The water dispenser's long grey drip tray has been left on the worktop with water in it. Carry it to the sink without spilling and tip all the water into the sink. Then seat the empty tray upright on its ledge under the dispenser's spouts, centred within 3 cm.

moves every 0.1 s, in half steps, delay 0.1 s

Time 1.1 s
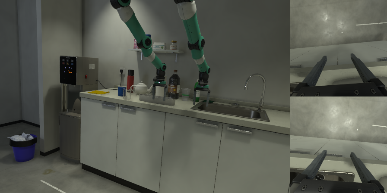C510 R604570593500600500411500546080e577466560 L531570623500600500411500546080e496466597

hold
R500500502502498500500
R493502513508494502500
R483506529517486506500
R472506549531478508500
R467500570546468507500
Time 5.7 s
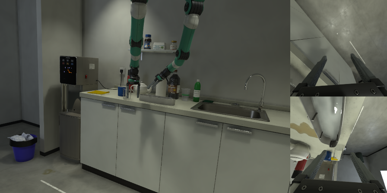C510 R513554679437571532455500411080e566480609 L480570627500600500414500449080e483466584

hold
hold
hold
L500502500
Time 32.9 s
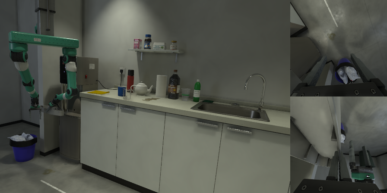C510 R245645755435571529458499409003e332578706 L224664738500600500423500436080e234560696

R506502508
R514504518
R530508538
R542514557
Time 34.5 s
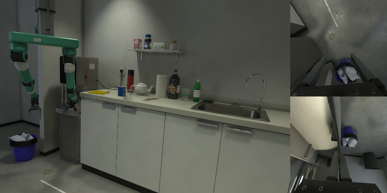C510 R274656796435570529458500409003e321577730 L223665738500600500423500436080e234560696

R521512542
R516508535
R513504524
R514502526
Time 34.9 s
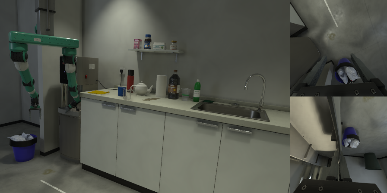C510 R277658802435571529459500409003e321573741 L223665738500600500423500436080e234560696

hold
R512502526
hold
hold
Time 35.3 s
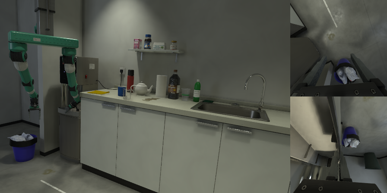C510 R277659802435570529459499409003e321572742 L223665737500600500423500436080e234560696

hold
R507500512
R502500499
R503500495
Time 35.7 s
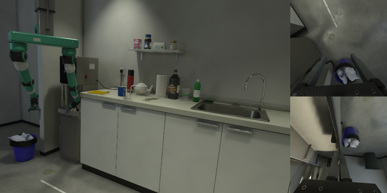C510 R277659802435570529459499409003e321573742 L223665737500600500423500436080e234560696

hold
R507500498
R505500503
R506502508
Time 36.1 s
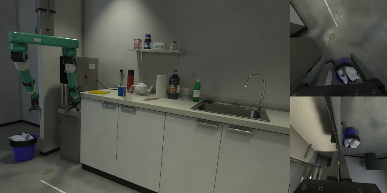C510 R277659802436571530458500409003e321574739 L224665738500600500423500436080e234560696

R506502510
hold
hold
hold
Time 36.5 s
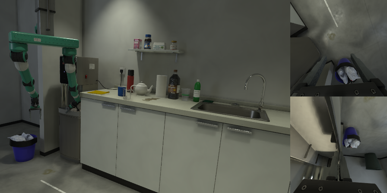C510 R278659803436570530458500409003e321573741 L224665738500600500423500436080e234560696

hold
hold
hold
R502504500
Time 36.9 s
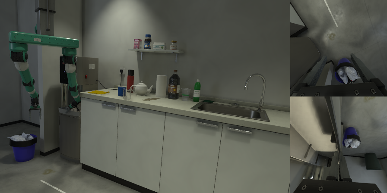C510 R278659803436570530458500409003e321573741 L223665738500600500423500436080e234560696

hold
hold
hold
hold
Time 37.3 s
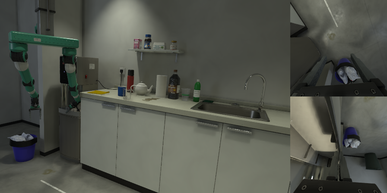C510 R278659803435570530458500409003e321573741 L223665738500600500423500436080e234560696

R503502505
R504502507
R506502510
R506502510
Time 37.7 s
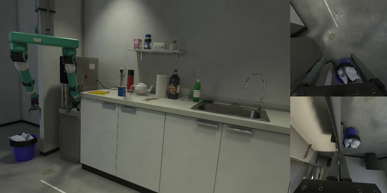C510 R279659803435570530458500409003e321573742 L223665738500600500423500436080e234560696

R504502507
hold
hold
hold
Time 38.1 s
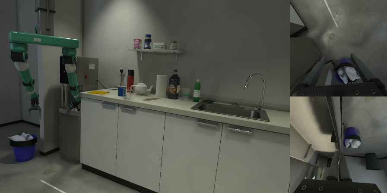C510 R279659805436571530458500409003e322572744 L223665738500600500423500436080e234560696

R500504502500500500531
hold
R500502502
hold
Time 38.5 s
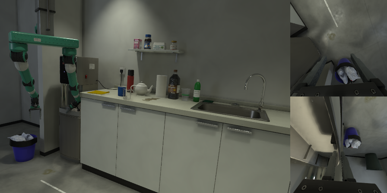C510 R279659805436571530458500409021e322571745 L224665738500600500423500436080e234560696

R500498500
R500490500500504500500
R500478500500510500500
R500458498500518500500
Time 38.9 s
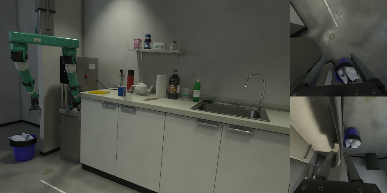C510 R279659805436571530458500409034e322572744 L224665738500600500423500436080e234560696

R501440496500526500503
R496432485500530500500
R487434470500532500509
R473448442500530502500
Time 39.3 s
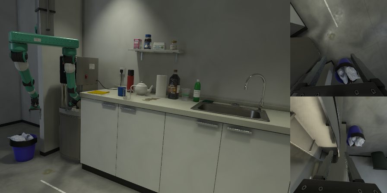C510 R279651804441571538447500415037e321577729 L224665738500600500423500436080e234560696

R462464421501528502508
R455476405501526502500
R456480403501522502500
R462484419501518502500
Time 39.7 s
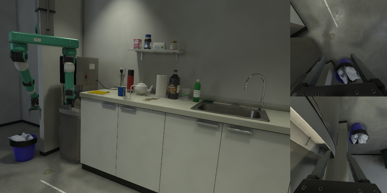C510 R274644793448571547433500425054e323579710 L224665738500600500423500436080e234560696

R472488444501512502500
R483492469
R491496486500502502503
hold
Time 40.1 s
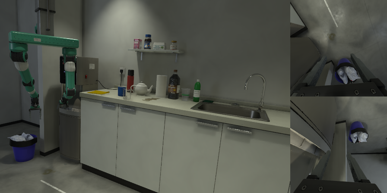C510 R269642782452571552427501431054e329578701 L224665738500600500423500436080e234560696

hold
hold
hold
hold
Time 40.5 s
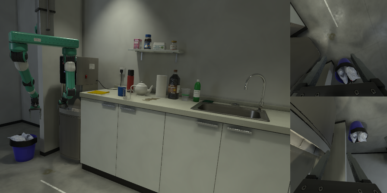C510 R269642782452571551427500432057e329578701 L224665738500600500423500436080e234560696

hold
hold
hold
hold
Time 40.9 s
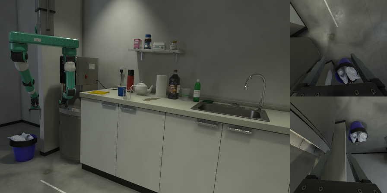C510 R269642782452571551427500432057e329578701 L224665738500600500423500436080e234560696

hold
hold
hold
hold
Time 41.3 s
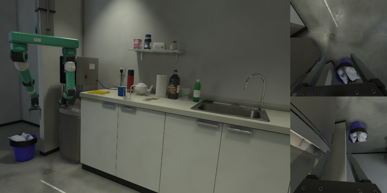C510 R269642782452571551427500431057e329578701 L224665738500600500423500436080e234560696

hold
hold
hold
hold
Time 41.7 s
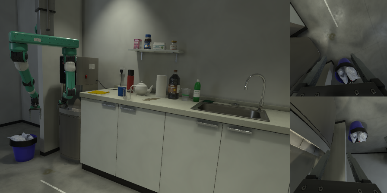C510 R269642782452571551427500431057e329578701 L224665738500600500423500436080e234560696

hold
hold
hold
hold
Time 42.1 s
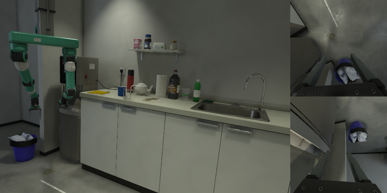C510 R269642782452571551427500431057e329578701 L224665738500600500423500436080e234560696

done
